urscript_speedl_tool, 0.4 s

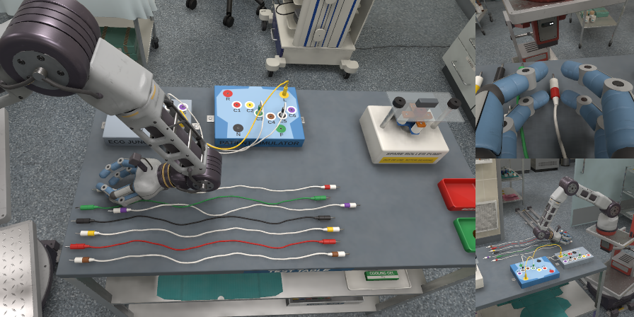R -257 731 389, -93 38 3, 3 0 100, 13, tips 18 -14 146, 18 15 147, -18 15 147, -18 -15 147. Base. Camera 767, 6 84 55, 100 -8 0

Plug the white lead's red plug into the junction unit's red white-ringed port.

speedl(in_tool([-0.022, 0.000, 0.010, 0.00, 0.00, 0.00]), a=5)
rq_move(229)
set_thumb([0.000, 0.000, 0.000])
set_index([0.000, 0.000, 0.000])
set_middle([0.000, 0.000, 0.000])
set_ring([0.000, 0.000, 0.000])
set_base([0.000, 0.000, 0.000])
